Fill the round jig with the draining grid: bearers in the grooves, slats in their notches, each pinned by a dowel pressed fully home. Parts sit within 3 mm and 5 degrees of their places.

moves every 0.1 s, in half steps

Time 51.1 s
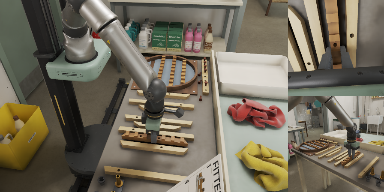C539 R507668399500600500483500402019e452549437

R500436520500498500500e479458519
R499426543502494501500
R498442577504482502500
R501466607503468503500
R500484619505460504500
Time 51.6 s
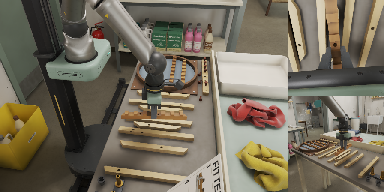C539 R507654415499600501496501400019e448535446

R499492623505456504500
R498498620505452504500
R499500621507450505500e505482524
R498500620507448505500
R496500620507446503500
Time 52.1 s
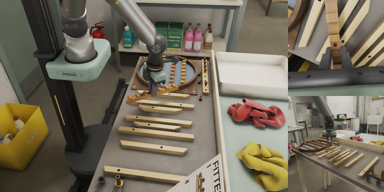C539 R506653453493600504547507412019e450528456

R499500621507446503500
R498500618507446505500
R498498618507446505500
R500498619505448504500e532502522
R500500619505450504500e538506522
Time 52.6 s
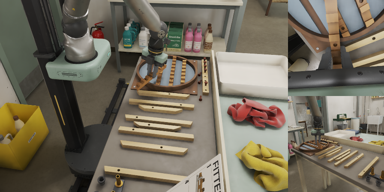C539 R506653486487599504584513448019e458526464

R498502618507452505500
R498504620507456503500
R497508616506462502500
R499516601504472502500
R500524582502482501500
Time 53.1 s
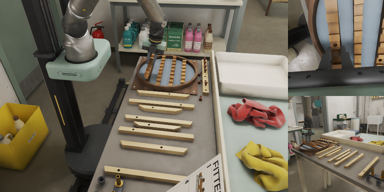C539 R506656517483598503597517481019e472529473

R500530546502492501500
R500530515
R499518502
hold
hold
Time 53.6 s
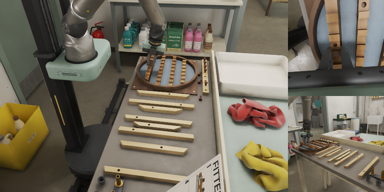C539 R506661521483598503597518483019e479533477

hold
R502510501
R502522501
R500526500e519518497
R498522499e514516497
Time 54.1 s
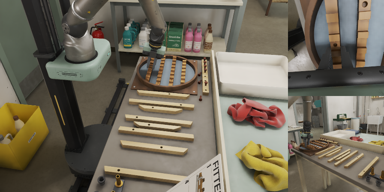C539 R506666521483598503597518483019e481536476

R498516499
R500510500
R502506501
R504504500
R503504499498500490500
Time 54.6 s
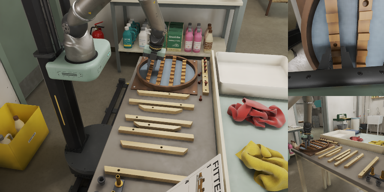C539 R506668521483598503597518483019e483538477

R501506498497500481500
R500506500496500479500
R500504500496500479500
R499502502497500486500
hold
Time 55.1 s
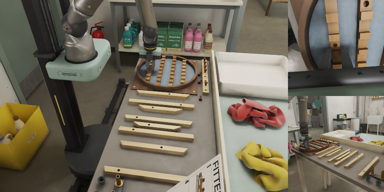C539 R506669521500600500598500482019e481530488

hold
R498500499500500500510
R498500499500500500506
R500498500
R500484500
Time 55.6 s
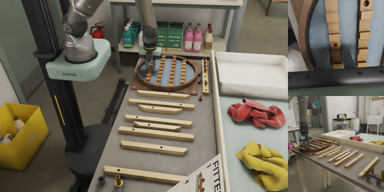C539 R506669521500600500598500482025e481530488

R500464496
R503448473500506500500
R506442448500516500500
R509456421500534500500
R512476403499552502500
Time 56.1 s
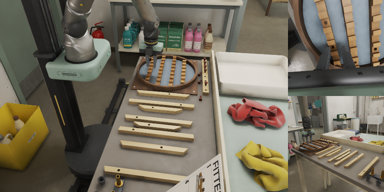C539 R507656508500600500593500463025e467522481

R514490400499560502500e467496460
R512496403500562500500
R510498409500562500500
R513500412500562500500
R510500413500562500500
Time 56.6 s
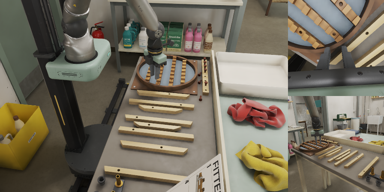C539 R510655481500600501556501417025e460522472

R510500413498562499500
R511500411498562499500
R512502408500560500500
R511508401500560500500
R511514401500556500500e503526462
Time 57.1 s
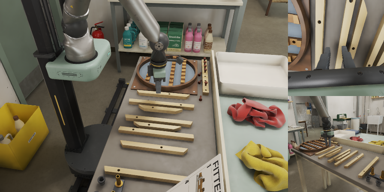C539 R513656455500600500499500400025e458526465

R511524416498542499500e508532460
R508532434498524499500e514532467
R505534463500510500500e517526479
R501530487e515520489
R501516498498500499500e509510495
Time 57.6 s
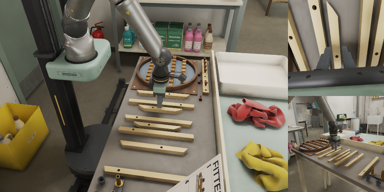C539 R514664443500600501483500402025e461533457

R502504501
hold
hold
R499510502
R499522502
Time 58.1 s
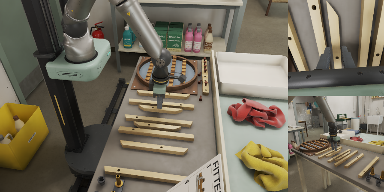C539 R515665443500600500483500401025e462534456

R500530500
R500530500
R500522500
R500514500
hold
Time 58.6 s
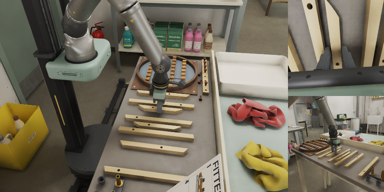C539 R514672443500600500483500401025e466538455

R500502500
R500500500500500500475
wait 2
R500500500
R500498500
R500484500
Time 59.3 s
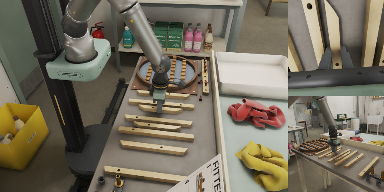C539 R515672443500600500483500401020e466538455

R499464502
R502440512
R506426526497500501500
R508438558495500502500
R516460587490500502500
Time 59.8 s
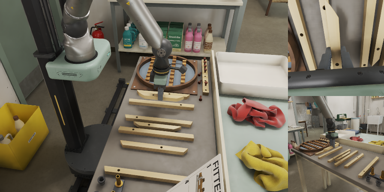C539 R516657450500600498483498401020e461527464

R517480600488500504500e527472576
R517492605488500504500e532482574
R518502603488500504500e538492576
R518508598488500502500e539498573
R513520583491500501500e539506557
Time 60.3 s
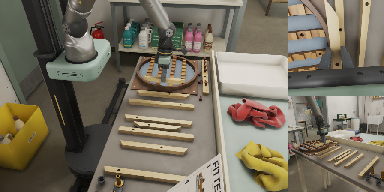C539 R521655478497599486483485403020e470523485

R511528561493500501500e540516540
R508532534
R502528512
R500516500
hold
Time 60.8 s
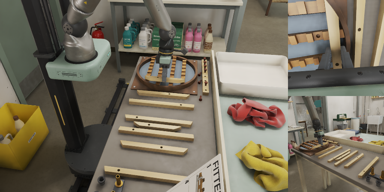C539 R522662487496598483483482403020e478527491

hold
hold
R500504500
R500508500501500498500
R502508501
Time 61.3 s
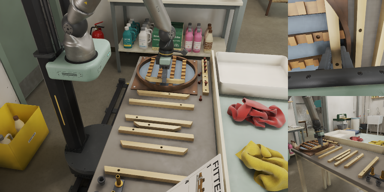C539 R522663487497599483483483403020e479527491

R501506503
R501506503509500499500
R500508500518500499500
R499508497523500497500
R500508500521500496500
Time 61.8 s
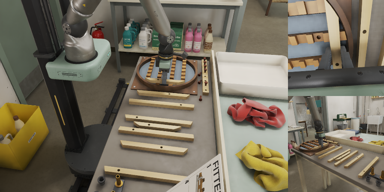C539 R522665487499600496483496402020e477529483

R500504500514500497500
hold
hold
hold
R500500500500500500510
R500500500500500500506
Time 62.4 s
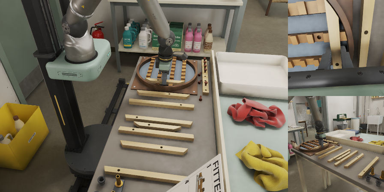C539 R522666487500600500483500401030e476530478

hold
hold
R500490500
R500472500
R496460479
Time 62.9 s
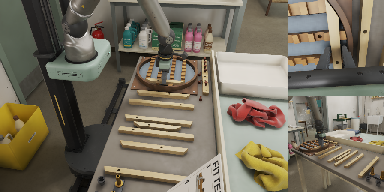C539 R522663487500600500483500401026e474528478

R492456442
R485466411
R481482395500500500500
R480494386e461508443
R480498381e464514440
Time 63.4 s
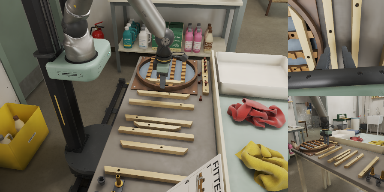C539 R518655463500600500483500401026e462526467

R479500383e467518445
R480500386e470520448
R479504383e471524449
R479508383e476530449
R481518395e481534451
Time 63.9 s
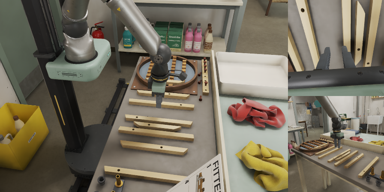C539 R512656430500600500483500401026e453533452

R484528413e491538455
R490534442
R496534472
R499524493
R501510498
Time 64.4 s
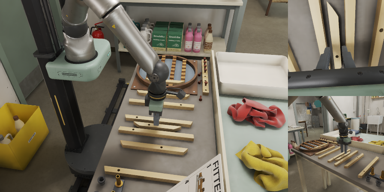C539 R510664417500600500483500401026e453541444

hold
hold
hold
R499512502
R499524502
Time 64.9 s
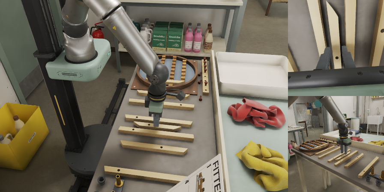C539 R510666417500600500483500401026e453541443

R500530500
R501528498
R500520500
R500512500
R500506500
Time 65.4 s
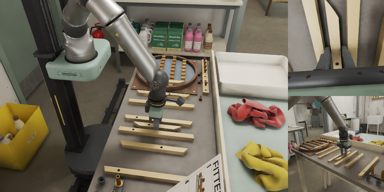C539 R510672417500600500483500401026e456545442

R500504500500500500474
hold
R500500500
hold
R500496500
R500480500
